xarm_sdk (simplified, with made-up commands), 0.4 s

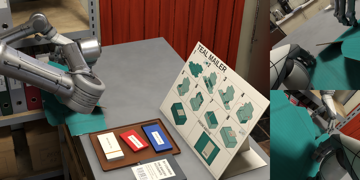R 579 34 909, -2 -4 -100, 33 94 -4, 45, tips 14 20 134, 25 81 135, 7 81 135, -12 82 132. L 612 253 878, -3 -11 -99, -86 51 -3, 98, tips 9 6 133, 25 -108 136, 7 -108 135, -11 -108 131. Base. Camera -71 -1319 1864, 46 70 -55, 83 -55 0
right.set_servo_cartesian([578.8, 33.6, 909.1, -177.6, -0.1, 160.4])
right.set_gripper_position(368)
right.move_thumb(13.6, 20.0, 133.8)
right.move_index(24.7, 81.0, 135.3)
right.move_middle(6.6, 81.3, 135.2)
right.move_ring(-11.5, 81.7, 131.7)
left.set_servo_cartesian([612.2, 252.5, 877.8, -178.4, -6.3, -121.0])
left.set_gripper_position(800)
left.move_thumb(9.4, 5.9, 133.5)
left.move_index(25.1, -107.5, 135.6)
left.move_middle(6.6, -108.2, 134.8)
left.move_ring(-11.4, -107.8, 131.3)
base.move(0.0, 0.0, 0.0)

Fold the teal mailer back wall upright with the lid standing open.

right.set_servo_cartesian([578.3, 21.7, 914.6, -175.9, -0.2, 160.8])
right.set_gripper_position(328)
right.move_thumb(13.4, 19.9, 133.8)
right.move_index(25.6, 72.1, 134.6)
right.move_middle(6.6, 81.1, 135.4)
right.move_ring(-11.6, 81.5, 131.0)
left.set_servo_cartesian([611.5, 252.4, 867.8, -178.1, -7.0, -121.0])
left.set_gripper_position(676)
left.move_thumb(10.4, -2.4, 134.8)
left.move_index(25.0, -107.5, 135.6)
left.move_middle(5.6, -108.1, 135.5)
left.move_ring(-11.3, -108.0, 131.3)
base.move(0.0, -0.1, 0.0)
